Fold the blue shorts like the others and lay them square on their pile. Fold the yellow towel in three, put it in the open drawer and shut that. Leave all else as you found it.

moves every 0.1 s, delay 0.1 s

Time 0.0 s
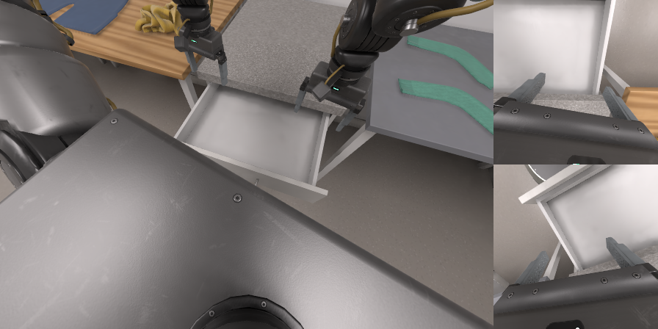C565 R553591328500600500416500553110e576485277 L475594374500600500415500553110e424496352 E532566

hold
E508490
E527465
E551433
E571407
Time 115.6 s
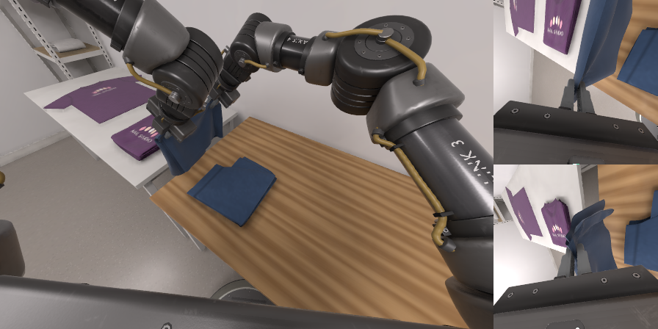C548 R472576396446575539564566461007e552523321 L445576354445574539563567461007e444482308 E505548

hold
hold
hold
hold
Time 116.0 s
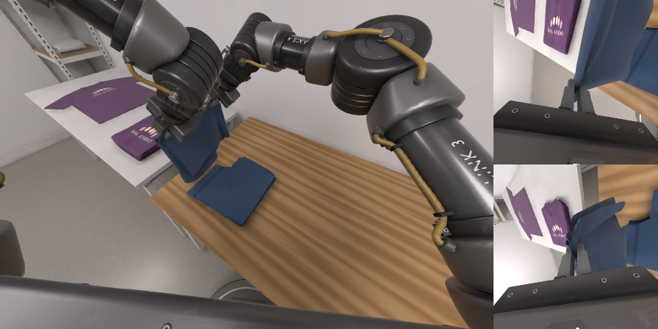C548 R472576396446575539564566461007e552523321 L445576354445574539563567462007e444482308 E505548

hold
hold
hold
hold
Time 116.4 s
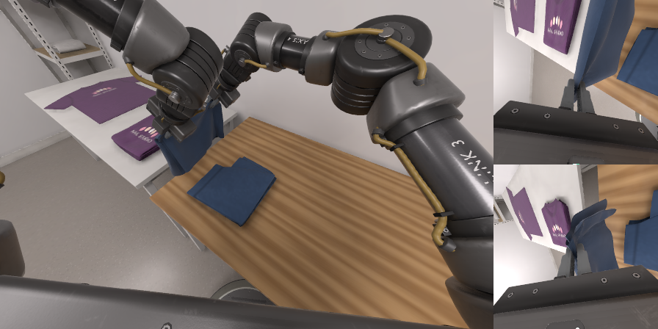C548 R472576396446575539564566461007e552523321 L445576354445574539563567462007e444482309 E505548

hold
hold
hold
hold
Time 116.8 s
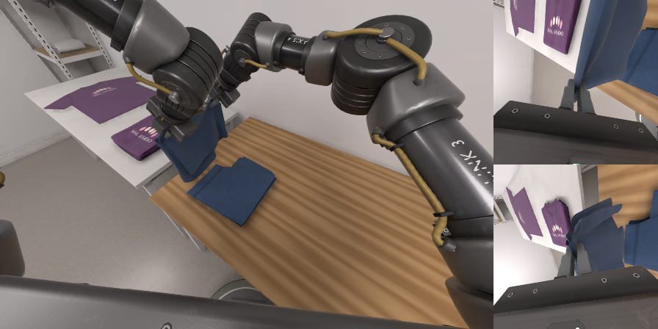C548 R472576396446575539564566461007e552523321 L445576354445574539563567462007e444482308 E505548

hold
hold
hold
hold
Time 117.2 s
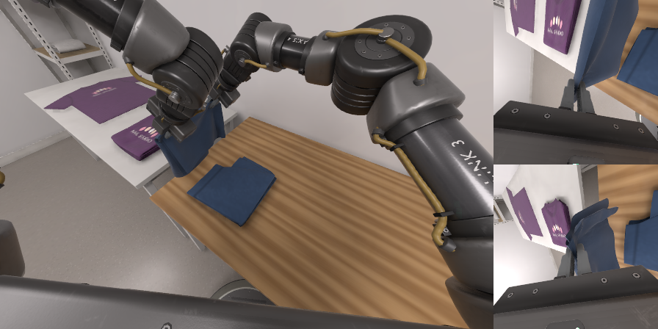C548 R472576396446575539564566461007e552523321 L445576354445574539563567462007e444482308 E505548

hold
hold
hold
hold
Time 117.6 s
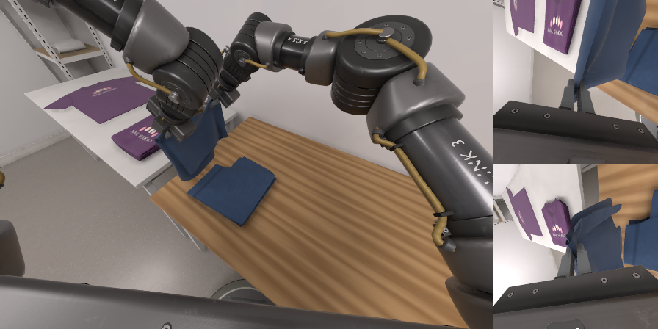C548 R472576396446575539564566461007e552523321 L445576354445574539563567462007e444482308 E505548

hold
hold
hold
hold
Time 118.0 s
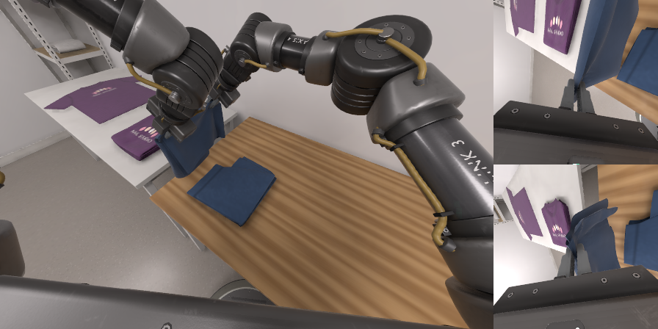C548 R472576396446575539564566461007e552523321 L445576354445574539563567462007e444482308 E505548

hold
hold
hold
hold
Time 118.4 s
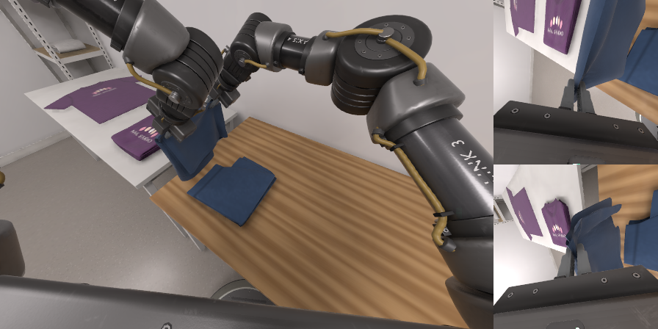C548 R472576396446575539564566461007e552523321 L445576354445574539563567462007e444482308 E505548

hold
hold
hold
hold
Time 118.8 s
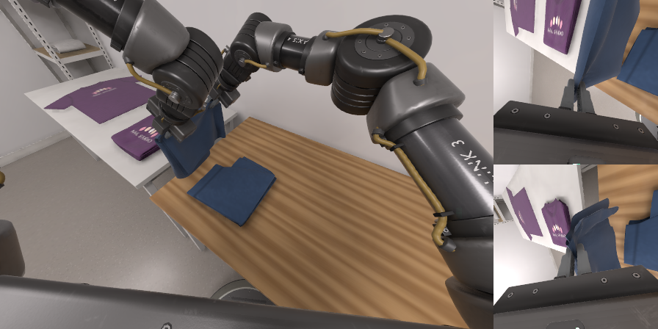C548 R472576396446575539564566461007e552523321 L445576354445574539563567462007e444482308 E505548

hold
hold
hold
hold
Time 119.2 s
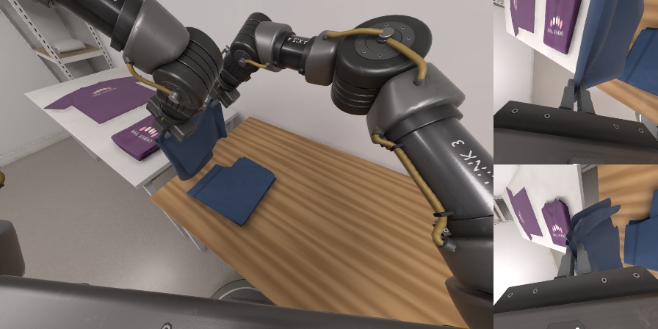C548 R472576396446575539564566461007e552523321 L445576354445574539563567462007e444482308 E505548

hold
hold
hold
hold
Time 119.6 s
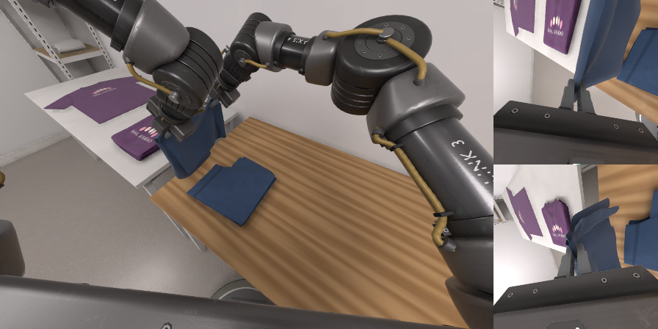C548 R472576396446575539564566461007e552523321 L445576354445574539563567462007e444482308 E505548

hold
hold
hold
R501504500 L501504500
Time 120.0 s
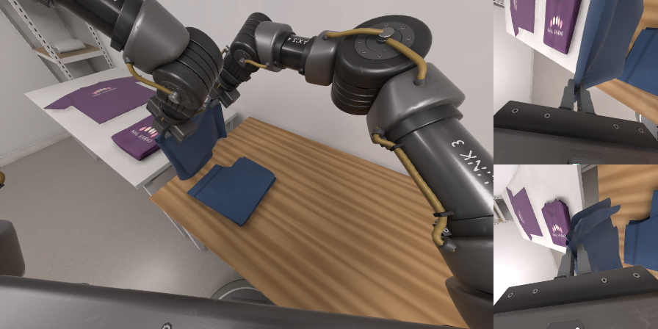C548 R472576396446575539564566461007e552523321 L445576354445574539563567462007e444482308 E505548

R501508500 L501508500
R502512500 L502512500500501500500
R503514500500501501500 L502514501
R504516500 L503516500500501500500
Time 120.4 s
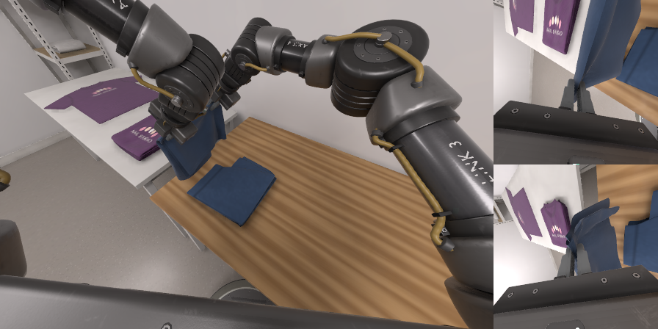C548 R472579396446575539564566461007e552524322 L445579354445574539563567461007e445483310 E505548

R504517499 L503517500
R505520498 L504520499
R507523497 L505522498500500499500
R509525495499500499500 L508525495499500499500
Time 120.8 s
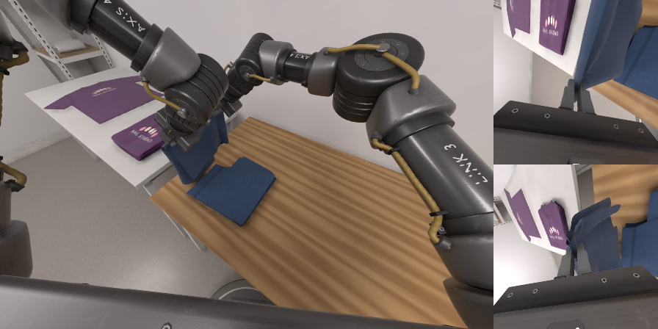C548 R474586396446574540563567460007e555528324 L446586354446574540563567461007e447488314 E505548

R510525493499500498500 L511525493499500498500
R512524492499500498500 L513525491498500498500
R513523491498500498500 L513523490e514513509
R514521491498500498500 L514521490498500498500e515512507
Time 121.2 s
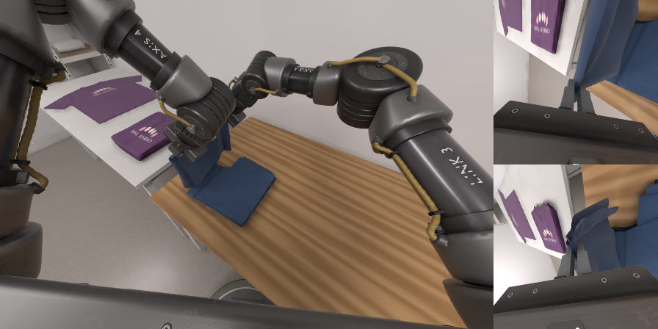C548 R477595394448576539564565460007e560533325 L450595352447576538564565460007e451494319 E505548

R514519491498500498500 L514519491499500498500
R514517490499500498500 L514517491499500498500
R513514491499500498500 L513515491499501498500
R512511492499500498500 L512512491
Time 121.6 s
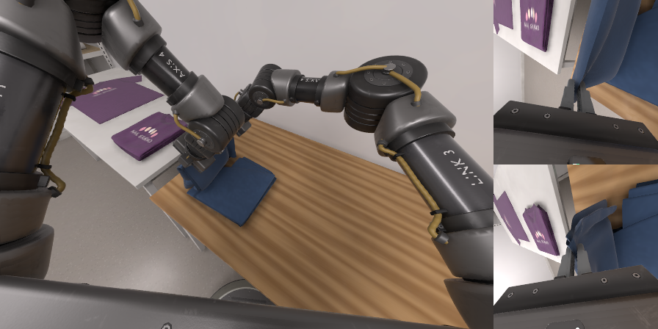C548 R482603390449578537566563458007e565535326 L455603348449578537566563459007e457499322 E505548

R511510492 L511509492499500498500
R510508493499500499500 L510508493
R509507494499500499500 L509506494499500499500
R506504496 L506504496
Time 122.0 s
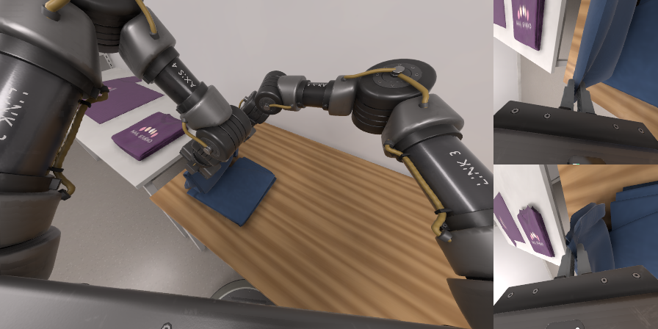C548 R487607387451579536567561458007e570537326 L459607346451579536567561458007e460502323 E505548

R503502498
L500500499
hold
hold
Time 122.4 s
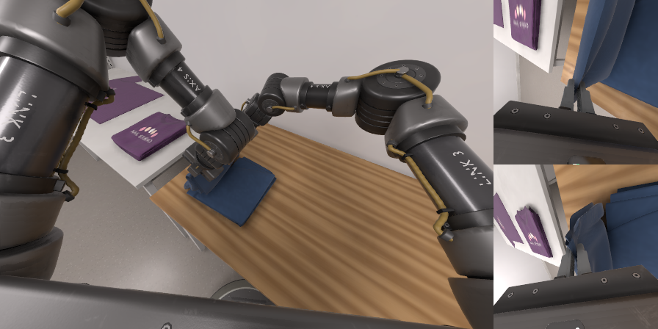C548 R488609387451580536567560457007e571537326 L461609345451580536567560457007e461503323 E505548

hold
R504501497 L504501497499500499500
R507502495499500499500e506496499 L508502495
R511504493e508495499 L511504493499499499500
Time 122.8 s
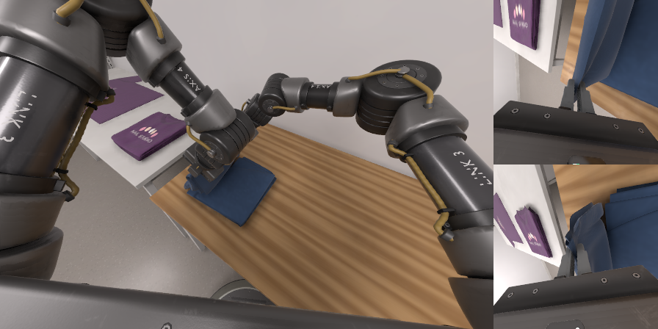C548 R489609386451580536567560457007e572537326 L462609344452580536568560457007e462503323 E505548

R512504493499500498500e511496498 L512504492
R514505492e513499499 L513505491499500499500
R514505491499500499500 L514506491499500498500
R516507489498500498500 L515507489499500498500
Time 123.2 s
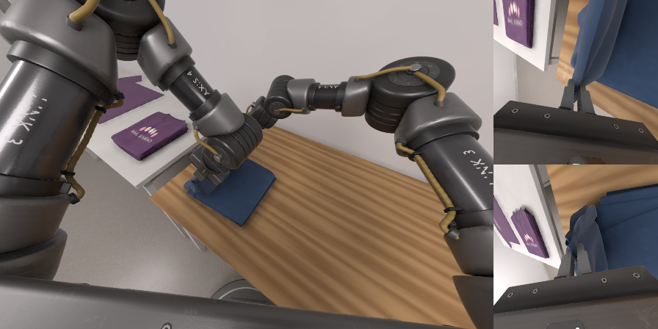C548 R494611383453581535568559457007e575536326 L466611341453581535568558456007e465504323 E505548

R517508489 L517508488499500498500
R519510488499500498500 L519509487498500498500
R521511487499500498500 L520511487
R522513486498500497500 L521513486498500498500
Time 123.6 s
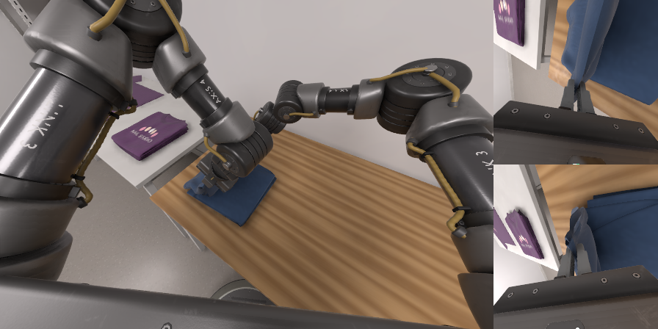C548 R500614379455583534570556456007e582536325 L473614337455583533570556455007e470506323 E505548

R522514486 L523515485498500498500e521511497
R523516485498500498500 L523515485498500497500
R522517485498500498500 L523517485
R522518485498500497500 L522517486499500498500
